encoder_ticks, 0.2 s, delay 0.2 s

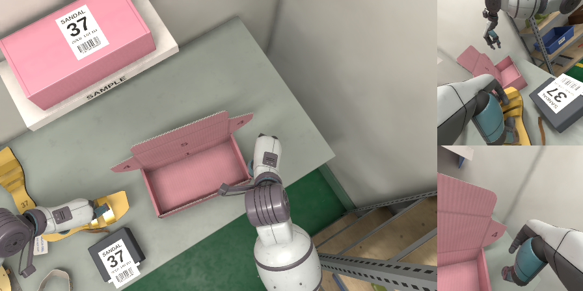R joints 6 28 23 118 9 -85 37, 539 -581 193, 18 -2 -98, 67 -73 14, 20, tips 21 30 153, 22 86 154, 8 54 93. L joints 77 28 -87 92 90 -50 -36, 622 -94 151, 7 0 -100, 5 100 0, 19, tips 24 -32 133, 25 -85 135, 8 -56 79. Torso joints 569. Base. Camera 392 -375 1245, 21 -12 -97, -49 -87 0
2113,2372,2310,3396,2148,1080,2472,20,21,30,153,22,86,154,8,54,93,2922,2365,1053,3098,3067,1475,1633,19,24,-32,133,25,-85,135,8,-56,79,569,0,0,2048

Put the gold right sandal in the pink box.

2112,2371,2310,3396,2149,1081,2472,20,22,30,153,22,86,154,8,54,93,2931,2248,1038,3039,3037,1482,1658,4,25,-38,131,26,-79,132,9,-56,78,569,0,0,2048
